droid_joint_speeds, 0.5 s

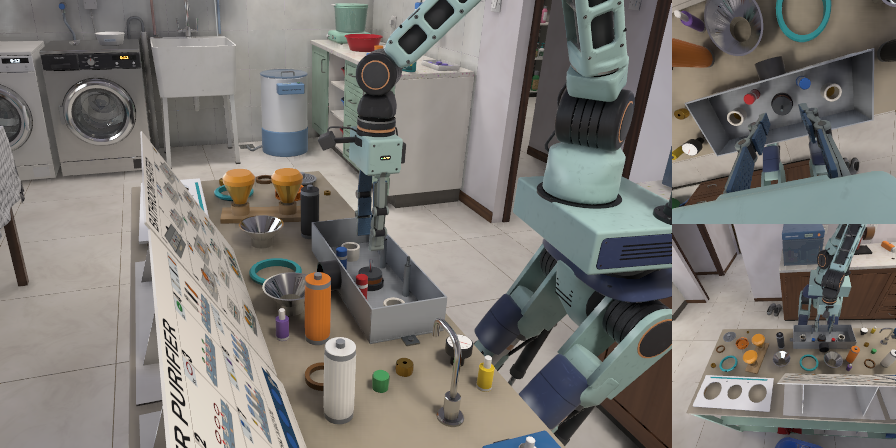R joints -40 26 -48 122 28 43 -32, 430 -2 931, 1 0 -100, 12 -99 0, 54. Torso joints 353. Base. Camera 672 896 1361, -18 -89 -41, -98 19 2

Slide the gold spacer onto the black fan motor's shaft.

[-0.01, 0.00, 0.00, 0.00, 0.00, 0.00, 0.01, 0.61, 0.000, 0.050, -0.129, 0.159]
